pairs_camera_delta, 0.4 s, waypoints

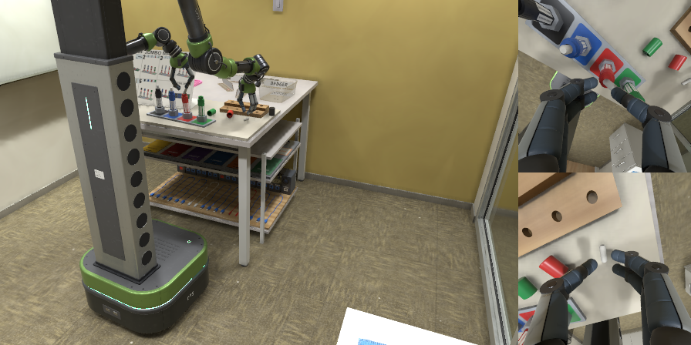R -58 -302 1974, -2 89 45, 76 30 -57, 20, tips 0 -19 146, 12 18 147, -12 18 147. L -357 -405 1912, 2 89 46, 99 -8 10, 19, tips 0 18 143, 12 -18 147, -12 -18 147. Base. Camera 1437, 2 -89 -45

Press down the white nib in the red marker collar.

R: position x=+0 y=+0 z=+1 rotation rx=-0.1 ry=+0.0 rz=+0.0 grip=+1 thumb thumb_x=+0 thumb_y=+0 thumb_z=+0 index index_x=+0 index_y=+0 index_z=+0 middle middle_x=+0 middle_y=+0 middle_z=+0 | L: position x=-6 y=+10 z=+3 rotation rx=-0.9 ry=-1.0 rz=+2.0 grip=+2 thumb thumb_x=+0 thumb_y=+3 thumb_z=+5 index index_x=+0 index_y=+0 index_z=+0 middle middle_x=+0 middle_y=+0 middle_z=+0 | base forward=+0 left=+0 turn_left=+0.0
